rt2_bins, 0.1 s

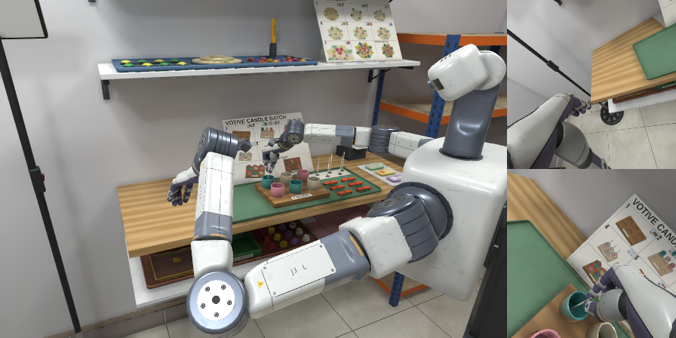R 765 -236 106, 6 0 -100, 99 -10 6, 0, tips 15 41 125, 16 56 126, 7 43 71, -10 40 63, -22 39 57. L 539 317 236, 0 0 -100, -100 0 0, 96, tips 15 12 123, 21 -106 124, 4 -106 125, -12 -107 122, -28 -104 102. Base. Camera -95 791 675, 63 -68 -39, -73 -68 2

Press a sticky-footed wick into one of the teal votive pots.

0 128 128 128 128 128 128 255 128 126 128 128 130 128 128 128 128 128 128 128 128 128 128 128 128 128 128 128 128 0 128 128 128 128 128 128 128 128 128 128 128 128 128 128 128 128 128 128
